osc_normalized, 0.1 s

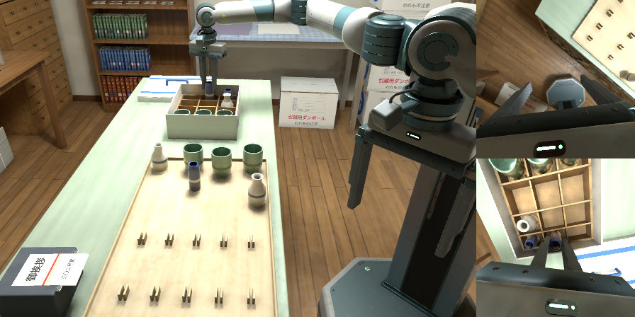R 155 -861 96, 0 0 -100, 43 -90 0, 30. L 549 66 257, 0 0 -100, 0 -100 0, 128. Base. Camera 1013 223 632, -58 -62 -53, -73 68 0

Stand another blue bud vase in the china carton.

[-0.001, -0.001, -0.031, 0.000, 0.000, 0.000, 0.66, 0.000, 0.000, 0.000, 0.000, 0.000, 0.000, -1.00, 0.000, 0.000, 0.000]
